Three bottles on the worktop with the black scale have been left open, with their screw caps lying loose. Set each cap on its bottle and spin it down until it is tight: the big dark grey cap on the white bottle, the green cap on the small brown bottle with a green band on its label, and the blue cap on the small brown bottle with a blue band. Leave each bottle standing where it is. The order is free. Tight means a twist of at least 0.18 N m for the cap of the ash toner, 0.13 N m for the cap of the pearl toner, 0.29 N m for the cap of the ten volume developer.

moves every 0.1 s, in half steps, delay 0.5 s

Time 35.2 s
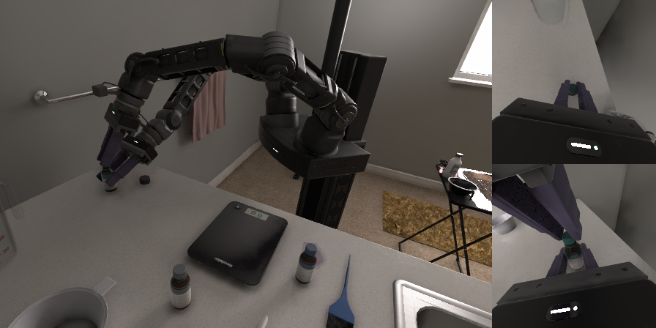C528 R410604404451544425416500554031e482527515 L411590406460587472443500582021e520516423

L502502507500566500500
L502502507500566500500
L502502507499562501500
L502502507499546501500
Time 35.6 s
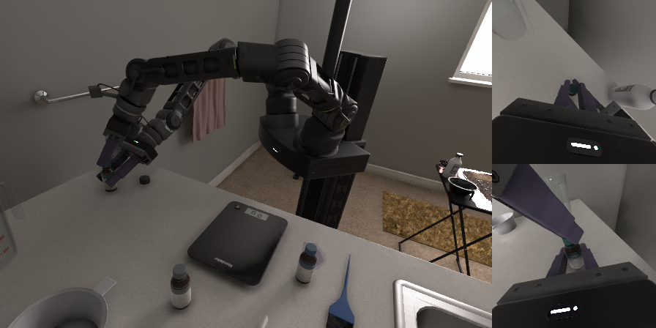C528 R410604404451544425416500555031e482527514 L411590407452587495490500599021e527519412

L503502506500530500500
L502502504500516500500
L502502504
R501498501
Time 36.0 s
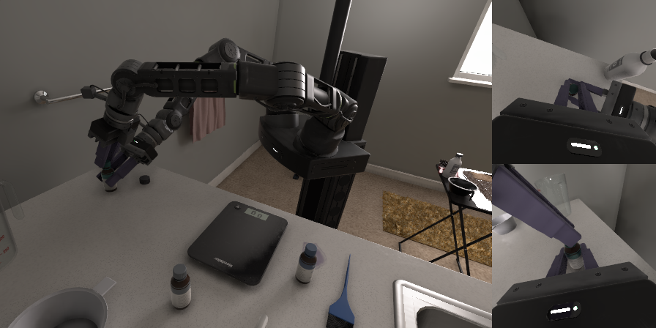C528 R410604403451544425416500555031e482527514 L411590408455587519539499592021e526529406

hold
L503502503500500500512
hold
L503502503500498500500
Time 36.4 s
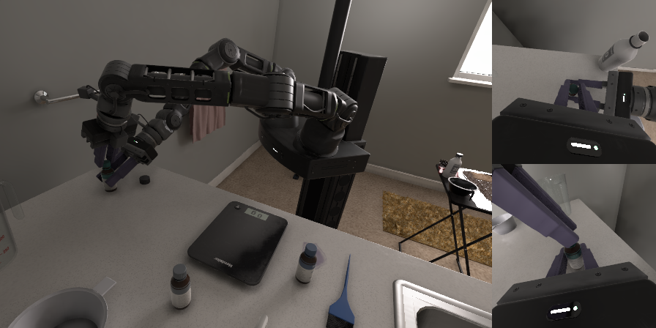C528 R410604403451544425416500555031e482527514 L411590408460587528556500583021e521535409

L500502503500490500500
L501496501500476500500
L503496500500454500500e529466480
L501498499500434500500
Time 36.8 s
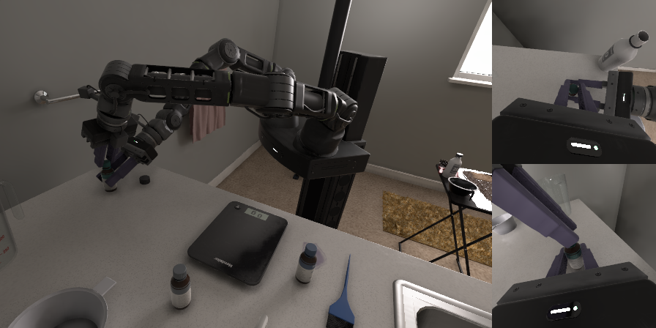C528 R410604404451544425416500555031e482527514 L411590408460587527556500583021e521535409

L501498499500424500500
L501496499500420500500
L501496499500418500500
L503498497500418500500e471472555
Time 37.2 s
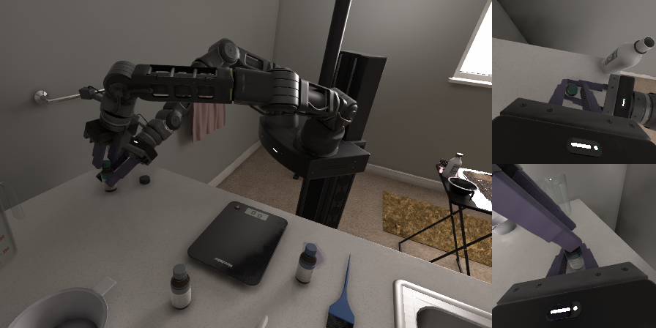C528 R410604403451544425416500555031e482527514 L411591408457587522544500590033e523533408

L503498497500418500500
L504498498500418500500
L504496498500420500500
L506498500499426499500
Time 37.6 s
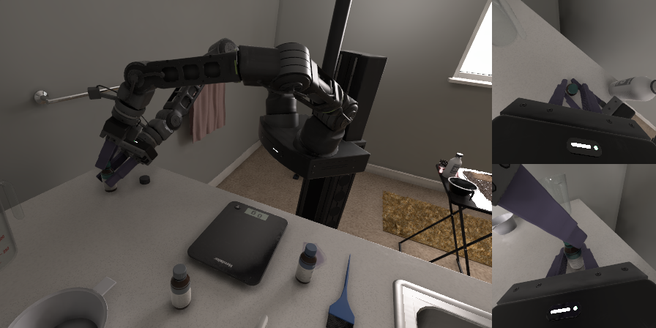C528 R410604403451544425416500555031e482527514 L411591407452587494488500599033e528520410

L506498503499446499500
L506498503499466501500
L504498501499484501500
hold
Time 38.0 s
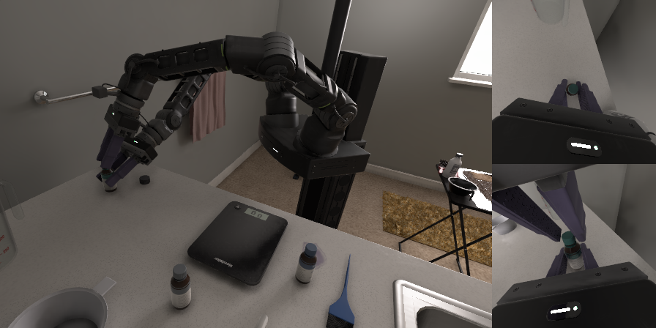C528 R410604403451544425416500555031e482527514 L411591406464588468432499573033e520516423

hold
hold
hold
L503498500500500500467
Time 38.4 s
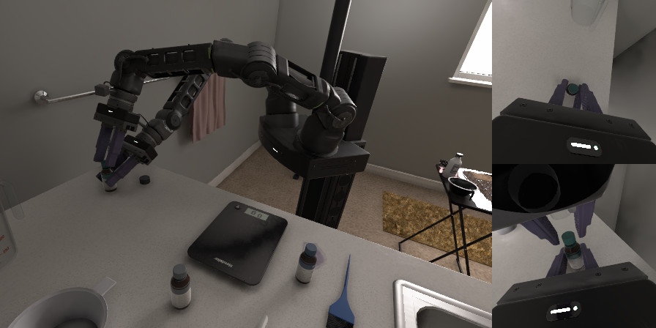C528 R410604404451544425416500555031e482527514 L412591406478587456410500544033e511523434

hold
hold
L501500501500502500500
L500500503500512500500
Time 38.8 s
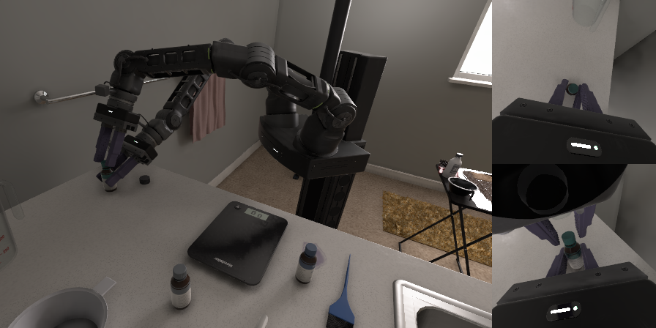C528 R410604404451544425416500555031e482527514 L411591406478587456410500544033e511523435

L502498504500524500500
L500498503500540500500e531476458
L500498503500556500500
L500498503500564500500
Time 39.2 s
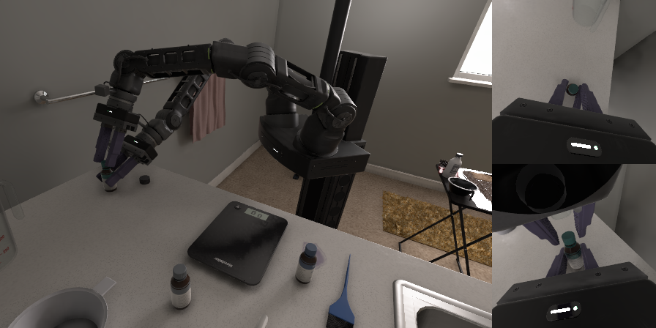C528 R410604403451544425416500555031e482527514 L411591406478587456410500544030e511523435

L500498506500566500500
L500498506500566500500
L500498506501566499500
L500498506500566500500
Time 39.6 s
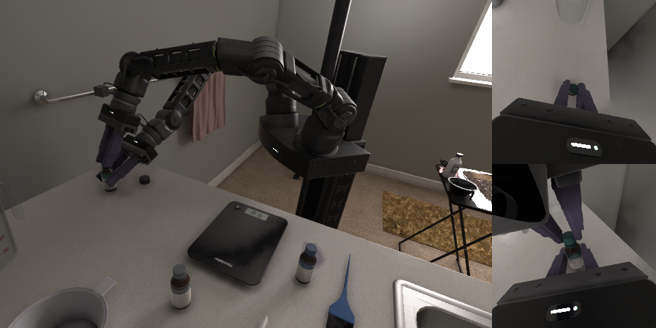C528 R410604404451544425416500555031e482527514 L411591406469587462423500564021e515519429

L500498508500566500500e515540457
L502498507499566499500
L502498507500566500500
L503498508499566501500
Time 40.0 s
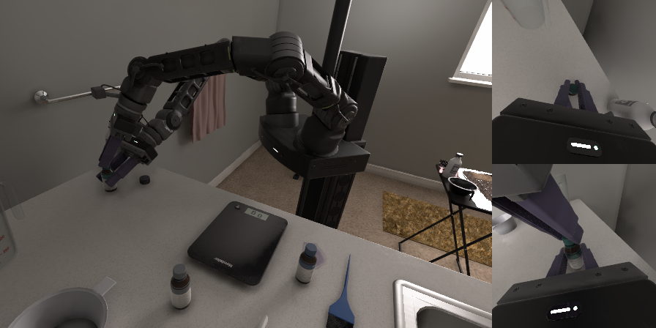C528 R410604403451544425416500554031e482527514 L411591407454587483465500594021e525515417

L503498508499562501500
L503498508500548500500
L502498507499530501500
L503498506497516500500
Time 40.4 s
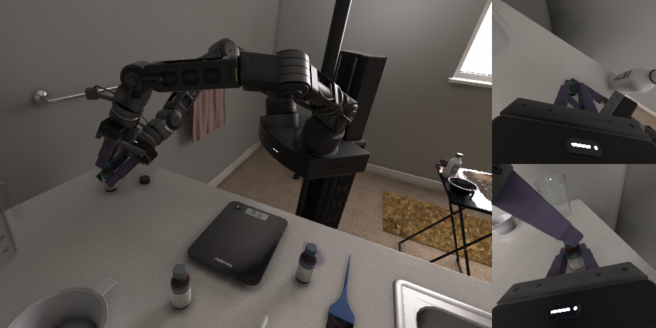C528 R410604403451544425416500555031e482527514 L411591407452588508515500599021e528523408

hold
hold
L502498504500500500512
L502498504500498500500
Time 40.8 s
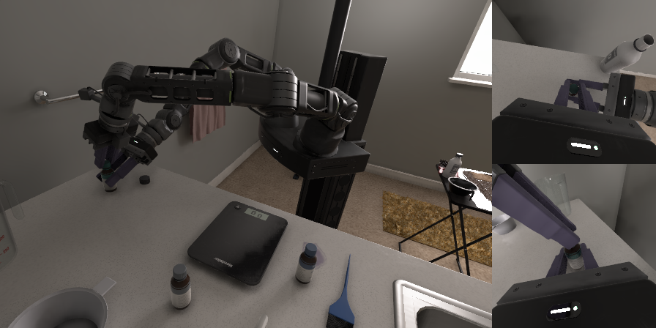C528 R410604403451544425416500555031e482527514 L411591408459587526553499585021e522534408

L501498501500488500500
L501498501500474500500
L500498500500452500500e532466483
L501498499500434500500
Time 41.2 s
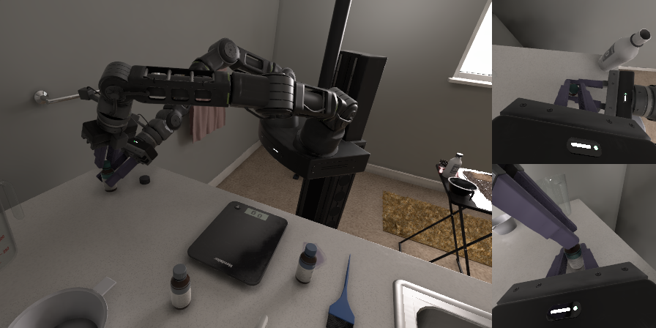C528 R410604403451544425416500555031e482527514 L411591408460587527557500582021e521535409

L501498499500424500500
L503498497500418500500
L503498497500416500500
L503496497500416500500e471476555
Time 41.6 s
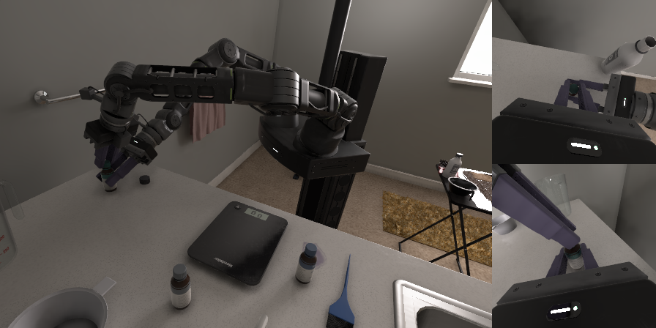C528 R410604404451544425416500555031e482527515 L411591408456587521544500590021e523533407

L503496497500416500500
L506498497500416500500
L506496500500420500500
L506498500500426500500
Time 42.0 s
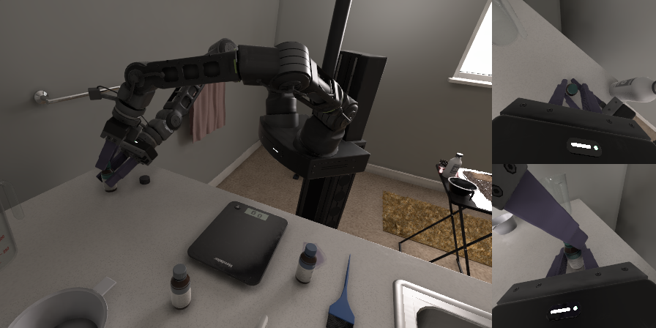C528 R410604403451544425416500555031e482527514 L411592407452587493486500599033e528520410

L504498501500444500500
L506498503499464501500
L504498501499484501500
hold
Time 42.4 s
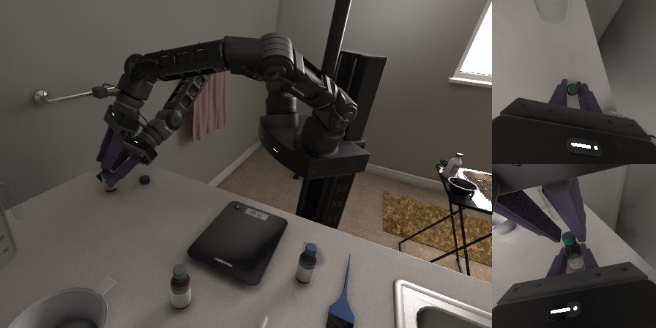C528 R410604403451544425416500555031e482527514 L411591406465588466430500571033e520517423

hold
hold
hold
L503498500500500500467
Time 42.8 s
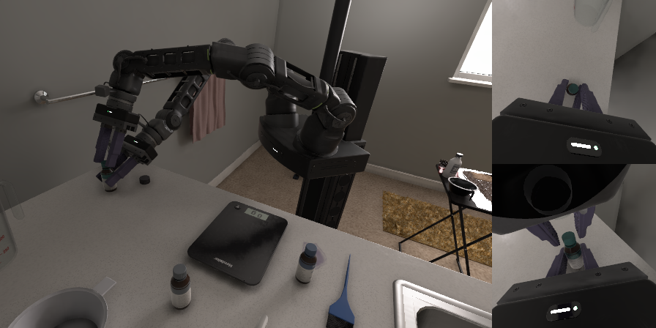C528 R410604403451544425416500555031e482527514 L412591406480587456409500541033e510524435

hold
hold
L503498503500502500500
L503498503500510500500
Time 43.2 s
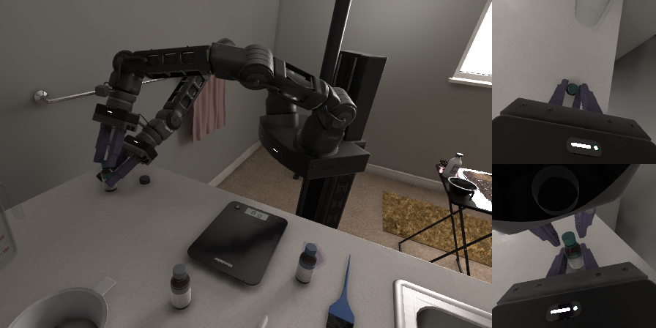C528 R410604404451544425416500555031e482527514 L411591406480587456409500541033e510525435

L500498503500524500500
L500500503500542500500
L500500503500558500500
L500500503500566500500e543478442
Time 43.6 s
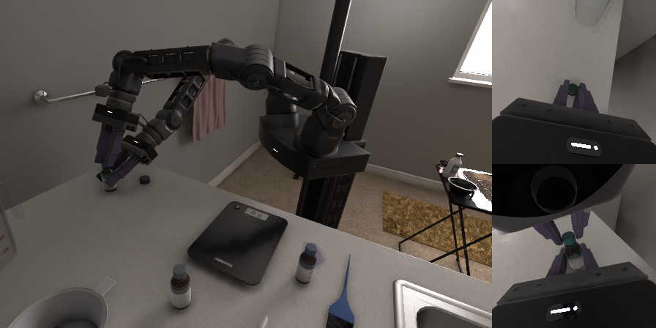C528 R410604404451544425416500555031e482527514 L411591406480587456409500541021e510525435

L500500506500566500500
L500500506499566499500
L500500506499568499500
L500500506500568500500
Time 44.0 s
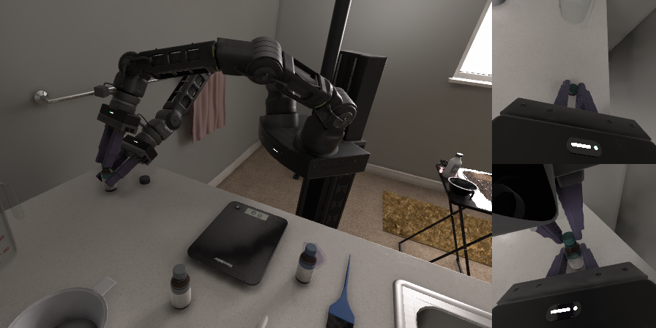C528 R410604404451544425416500554031e482527514 L411591406470587462422500562021e514520430

L502500507500568500500
L502500507499566499500e503552462
L500500508499566499500
L502500507500568500500
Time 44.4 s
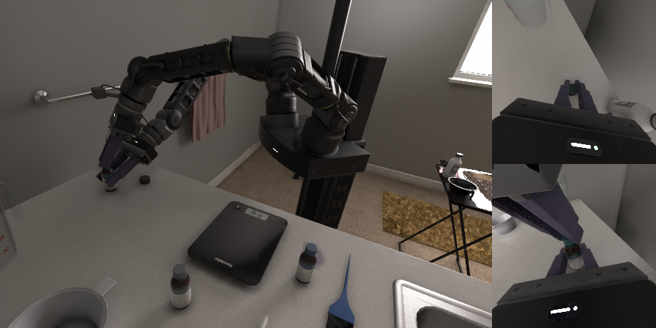C528 R410604403451544425416500555031e482527514 L411591407455587482463500593021e524516418

L502498507499564501500
L503500506499550501500
L503500506497534500500
L503498506497518500500
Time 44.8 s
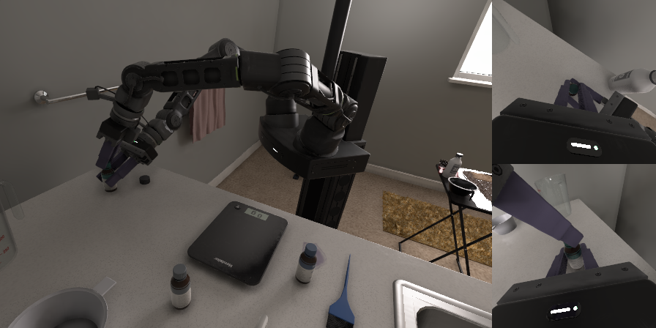C528 R410604403451544425416500555031e482527514 L411591407452588507513500599021e528523408

hold
L503498503500502500500
hold
hold
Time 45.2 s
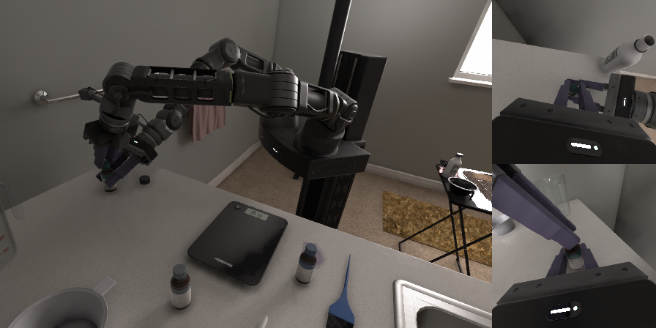C528 R410604403450544425417500556031e483526514 L411591408458587526552499585021e523534408

hold
hold
L503498506
hold
